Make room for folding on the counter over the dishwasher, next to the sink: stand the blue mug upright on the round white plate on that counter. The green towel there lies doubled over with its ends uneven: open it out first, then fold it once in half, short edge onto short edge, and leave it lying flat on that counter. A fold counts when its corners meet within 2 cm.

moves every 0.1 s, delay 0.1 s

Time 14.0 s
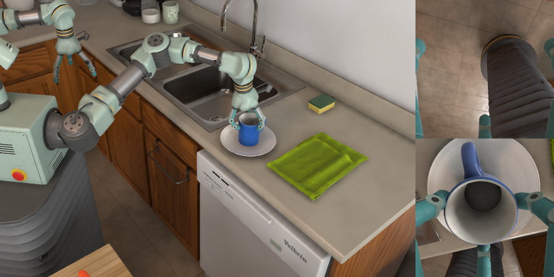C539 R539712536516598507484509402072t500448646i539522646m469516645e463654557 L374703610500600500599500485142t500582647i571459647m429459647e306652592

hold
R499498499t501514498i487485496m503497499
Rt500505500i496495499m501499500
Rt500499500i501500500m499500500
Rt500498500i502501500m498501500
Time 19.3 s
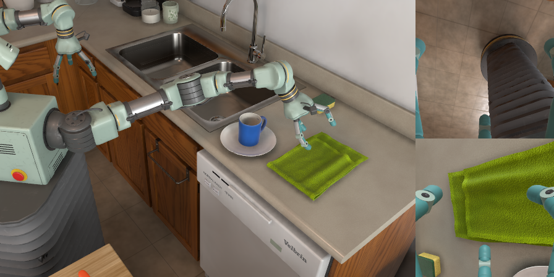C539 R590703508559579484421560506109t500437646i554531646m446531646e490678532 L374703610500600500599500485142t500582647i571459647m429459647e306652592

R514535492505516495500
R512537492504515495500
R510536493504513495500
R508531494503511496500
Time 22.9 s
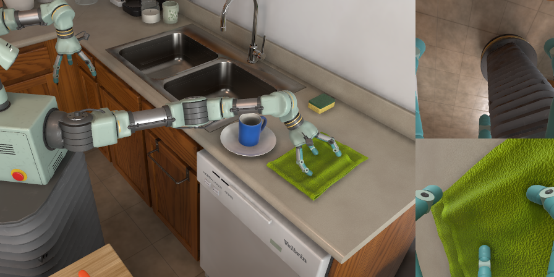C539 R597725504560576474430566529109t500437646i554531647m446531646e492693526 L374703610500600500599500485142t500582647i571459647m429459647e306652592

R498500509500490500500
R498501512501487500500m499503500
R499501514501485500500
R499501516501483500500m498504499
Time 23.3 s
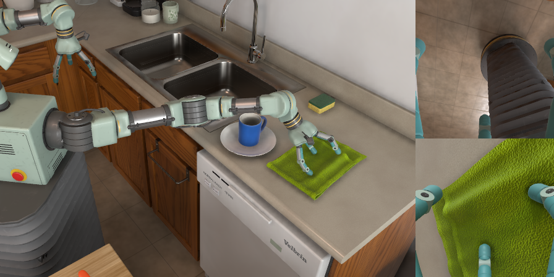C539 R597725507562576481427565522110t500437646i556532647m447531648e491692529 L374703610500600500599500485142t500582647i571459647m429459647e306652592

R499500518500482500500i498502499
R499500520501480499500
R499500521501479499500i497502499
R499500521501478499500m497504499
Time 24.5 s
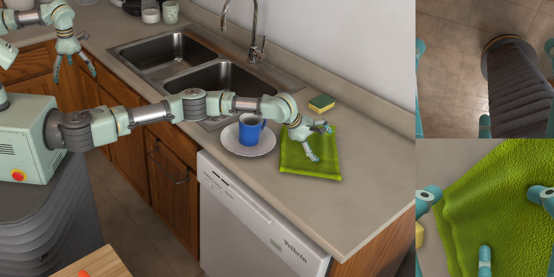C539 R597726527561576522429565473110t500437646i554532647m445532646e492687527 L374703610500600500599500485142t500582647i571459647m429459647e306652592

R498500513501487500500i499501500
R498500509501490500500
R498500506
Ri500502500
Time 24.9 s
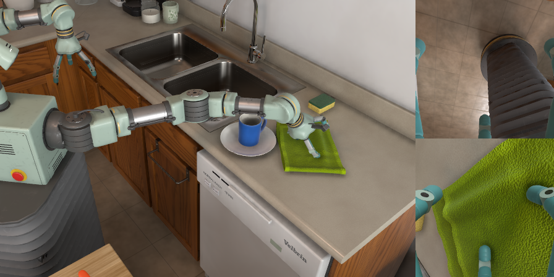C539 R597726531557576530433565464110t500437646i554531647m445532646e494686524 L374703610500600500599500485142t500582647i571459647m429459647e306652592

hold
hold
hold
R498492502t500507500i493497500m506497500
R498485506t500512500i489494500m511494500
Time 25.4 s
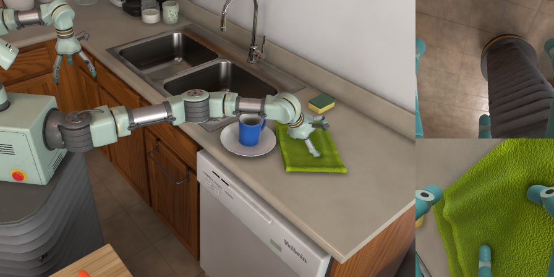C539 R597726532557576531433565463110t500437646i554531646m445532646e494686524 L374703610500600500599500485142t500582647i571459647m429459647e306652592

R497481513501502499500t500511500i489494500m511493500
R495481519500506499500i489493500m511493500
R493485524500509499500t500503500i496497500m505497500
R493490527501512499500t500504500i496497500m504497500
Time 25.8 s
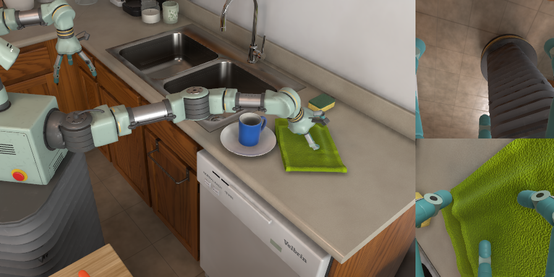C539 R596721536558576530433565466082t500449646i541524646m458524646e492683528 L374703610500600500599500485142t500582647i571459647m429459647e306652592

R493494528501513498500i496498500m504498500
R494496528501513498500t500505500
R494496528500513498500t500505500i498499500
R494497528500512499500t500506499i492495499m508495499
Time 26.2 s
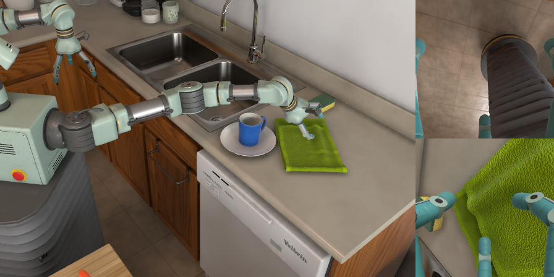C539 R595719545563574522430567476073t500454646i538522646m462522646e488685536 L374703610500600500599500485142t500582647i571459647m429459647e306652592

R494497526t500502500i500499500m501500500
R495497522i501501500
R496497513501502500500
R497498506
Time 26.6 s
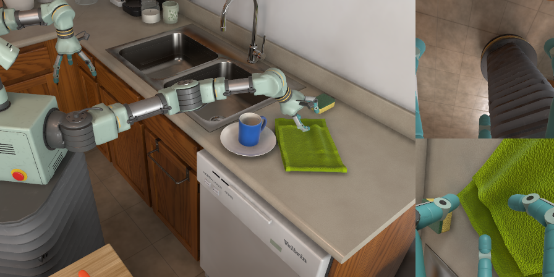C539 R594719554565574516428567482068t500457646i536521646m464521646e486685539 L374703610500600500599500485142t500582647i571459647m429459647e306652592

Rm499500500
hold
hold
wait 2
R497498498
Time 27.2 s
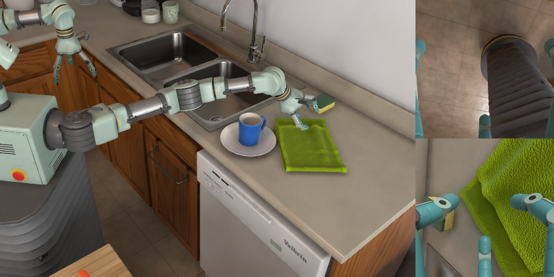C539 R594719555565574516428567483069t500457646i537522646m463521646e486685539 L374703610500600500599500485142t500582647i571459647m429459647e306652592

hold
hold
hold
R498505499500499499500
R499511499499499498500
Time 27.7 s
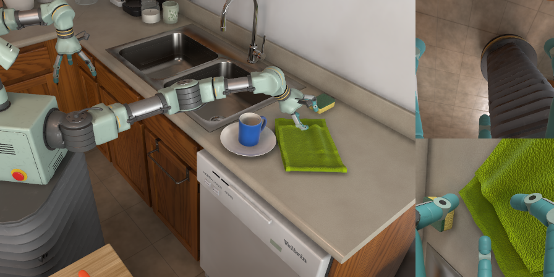C539 R594719555565574516428567483069t500457646i537522646m463521646e486685540 L374703610500600500599500485142t500582647i571459647m429459647e306652592

R499516499
R499516500
R498513500
R498511499
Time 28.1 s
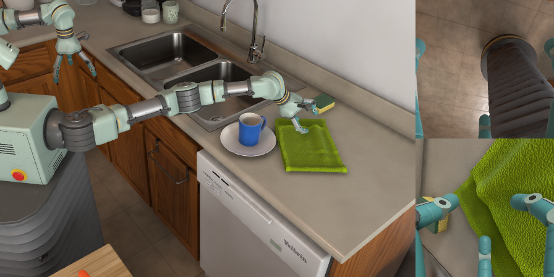C539 R595724555566573516429568482069t500457646i537522646m463521646e485689540 L374703610500600500599500485142t500582647i571459647m429459647e306652592

hold
hold
hold
Rt500503500i498499500m502499500
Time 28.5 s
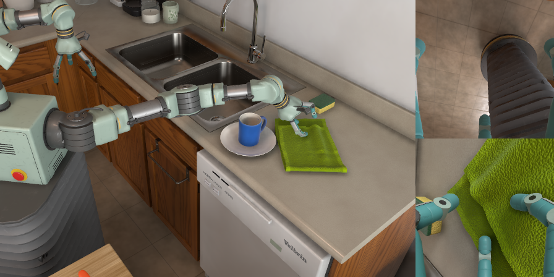C539 R595727555566573516429568482069t500457646i537521646m463521646e485690540 L374703610500600500599500485142t500582647i571459647m429459647e306652592

R498499498t500505499i494496499m507496499
R498499496t500503500i498498500m502498500
R497500495t500504499i495497499m505497499
R497499495t500512498i486492497m514492497
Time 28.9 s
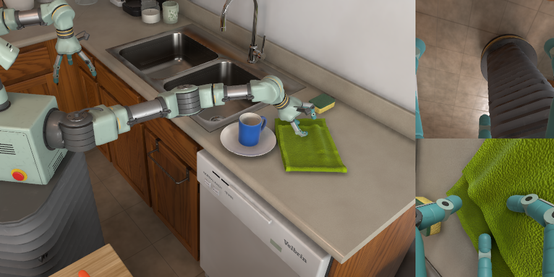C539 R595727555566573516429568482060t500461646i533519646m467519646e485691540 L374703610500600500599500485142t500582647i571459647m429459647e306652592

R497499495t500501500i499500500m501500500
R498499495t500507499i491495498m509495498
R498499495t500500502i502501502m498501502
R498499495t500504500i495497500m505497500
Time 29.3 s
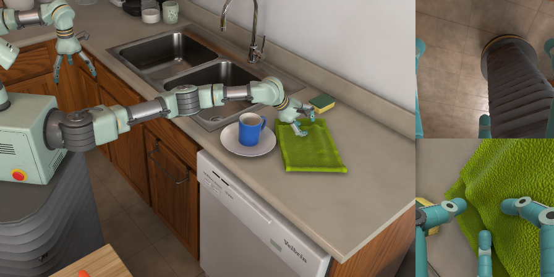C539 R594728554566573516429568482042t500469645i525514645m475514645e485691541 L374703610500600500599500485142t500582647i571459647m429459647e306652592

R497499495t500500501i501501502m499501502
R497500495t500504499i496498499m505497499
R497500495t500513496i486492494m515492494
R498500495t500503501i498499501m503498501
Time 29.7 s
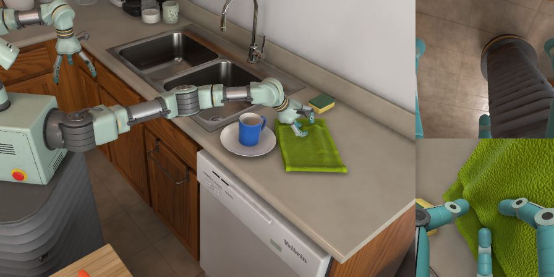C539 R594728552566573516429568482031t500474645i520511644m481511644e485692541 L374703610500600500599500485142t500582647i571459647m429459647e306652592

R498499495t500501502i501501503
R498499494t500499501i501501502m499500501
R498499494t500511496i487492494m514492494
R497499495t500504501i497498501m503499501
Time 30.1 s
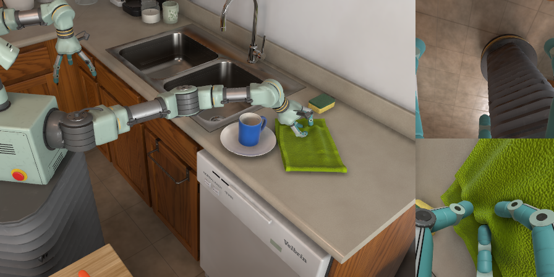C539 R594728551566573516429568482022t500479645i516509644m485509644e485692541 L374703610500600500599500485142t500582647i571459647m429459647e306652592

R497499495
R497499495t500500502i502501503m498501503
R498499495t500502499i498499499m502499499
R498500495t500509496i490494495m511493494
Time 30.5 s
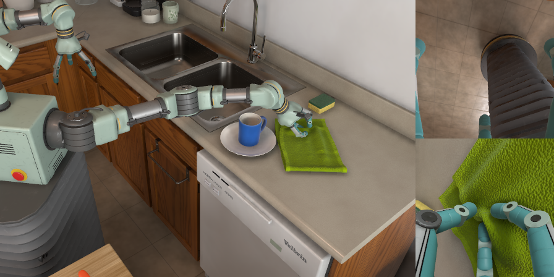C539 R594729550566573516429568482018t500481646i514508646m486508646e484692542 L374703610500600500599500485142t500582647i571459647m429459647e306652592

R498500495t500503500i498499500m502499500
R498500495t500502501i499500502m501500502
R497499496t500501502m500500502
R497499497t500503501i498499501m503499501
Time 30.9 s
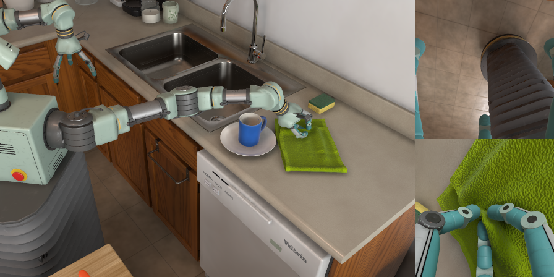C539 R594729549566573516429568482011t500486646i511506646m489506646e484693542 L374703610500600500599500485142t500582647i571459647m429459647e306652592

R497499498t500504500i496498500m504498500
R497500498t500505500i496498500m505498500
Rt500505500i495498500m506497500
R498499499t500505500i494498499m506497499
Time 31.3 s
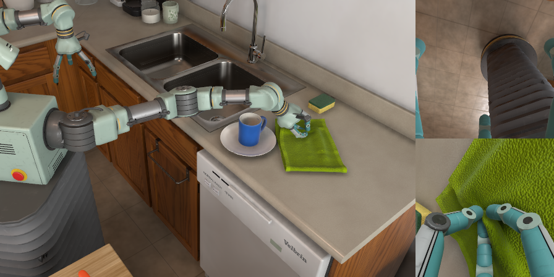C539 R593730548566573516429568482006t500489647i510504648m490505648e484693542 L374703610500600500599500485142t500582647i571459647m429459647e306652592

Rt500507499i493498499m508496498
Rt500505498i494498497m507497497
Rt500515492i480490488m521489487
Rt500525484i469484476m532482475
Rt500529480i463481468m537479467
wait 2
R498492497m536480468
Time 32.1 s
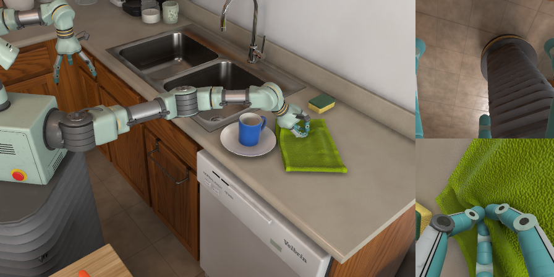C539 R593730548566573516429568482002t500492648i509503648m492504648e484693542 L374703610500600500599500485142t500582647i571459647m429459647e306652592

R498487494
R499481492
R499479491
R498478491
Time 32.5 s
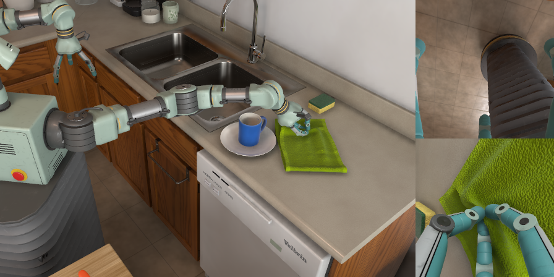C539 R593726547566573516429568482002t500492647i509503648m492504648e484691542 L374703610500600500599500485142t500582647i571459647m429459647e306652592

R498478491
R498480492
R499482493
R499487494
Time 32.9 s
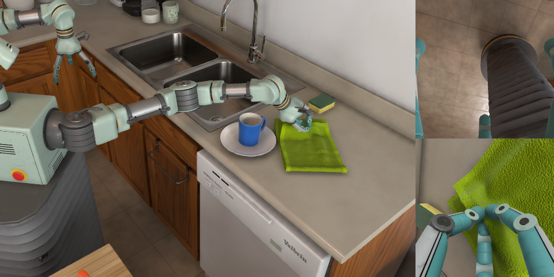C539 R593719544566573516429568482002t500492647i509503648m492504648e485687542 L374703610500600500599500485142t500582647i571459647m429459647e306652592

hold
R498495498
hold
hold
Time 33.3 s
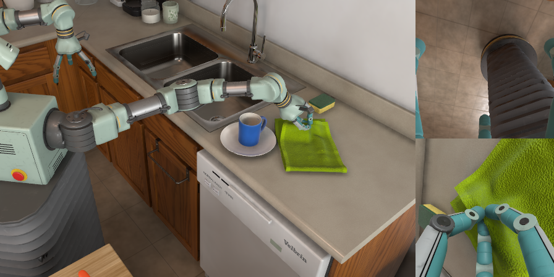C539 R593718544566573516429568482002t500492647i509503648m492504648e485686541 L374703610500600500599500485142t500582647i571459647m429459647e306652592

R498498499
R498497494
R499494485
R499490473501501500500
R499487461
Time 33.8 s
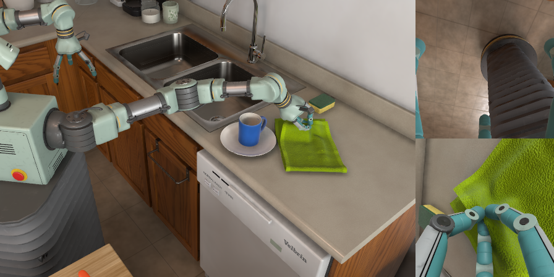C539 R593717540566573516429568482002t500492647i509503648m492504648e485685541 L374703610500600500599500485142t500582647i571459647m429459647e306652592

R499485451501502501500
R499485444500502501500
R500487438499503502500
R500490435499503502500
